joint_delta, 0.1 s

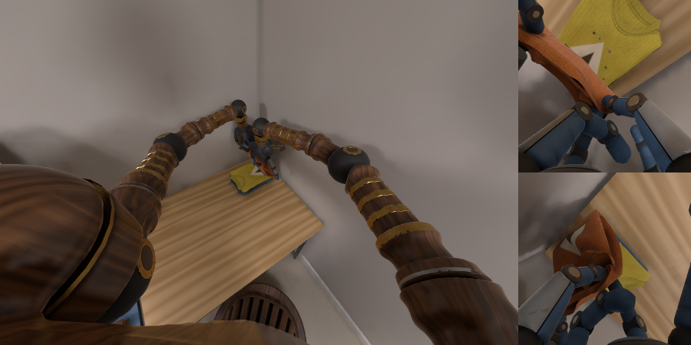R joints -11 77 -96 48 77 -72 -81, 777 226 207, 14 3 -99, -81 58 -10, 3, tips 0 -9 178, 140 0 161, 2 14 180, 26 0 113. L joints 37 70 -81 55 75 -81 -19, 861 340 207, 3 -13 -99, -80 58 -10, 1, tips 0 7 177, -26 0 114, -2 -13 180, -80 0 179. Torso joints 493. Base. Head 18 50. Camera 114 27 952, 61 20 -77, 31 -95 0

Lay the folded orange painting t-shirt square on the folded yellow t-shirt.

R497496503498502500499497t500508496i500500500m498490494r500500501 L504498498501499495499499t500495497i500500500m501510495r499500500 B500500500
